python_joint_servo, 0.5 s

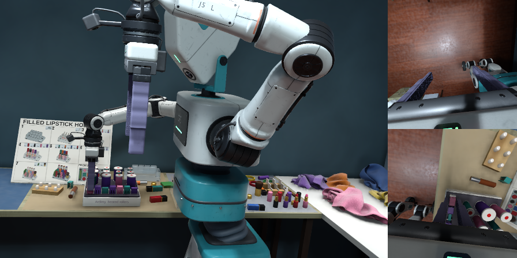R joints 74 76 -86 106 83 -80 30, 405 -404 859, 0 0 -100, 1 -100 0, 25. L joints 13 136 9 100 140 -102 14, 306 398 1241, 0 0 -100, 0 -100 0, 128. Torso joints 376. Base. Camera 354 1068 1390, -22 -96 -18, -97 21 9
right.servo_j([1.284, 1.320, -1.501, 1.848, 1.444, -1.395, 0.525])
right.gripper.move(0.025)
left.servo_j([0.222, 2.377, 0.160, 1.740, 2.441, -1.772, 0.239])
left.gripper.move(0.128)
torso.move(0.376)
base.move(0.000, 0.000, 0.000)

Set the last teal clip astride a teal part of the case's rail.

right.servo_j([1.437, 1.345, -1.535, 1.860, 1.515, -1.493, 0.461])
left.servo_j([0.220, 2.378, 0.162, 1.737, 2.442, -1.773, 0.238])
torso.move(0.375)
